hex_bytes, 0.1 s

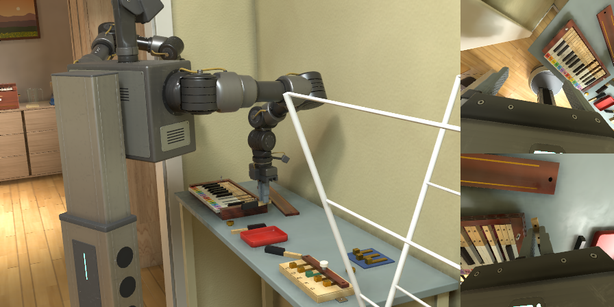R 88 613 1968, 0 100 0, 52 0 -86, 11. L -219 378 2291, 0 100 0, 78 0 -63, 110. Base. Camera 677, -1 22 98, 100 5 0

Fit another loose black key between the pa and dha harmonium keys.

7F46DB7BC7FE7F987BFFF800800800800800800000800800800
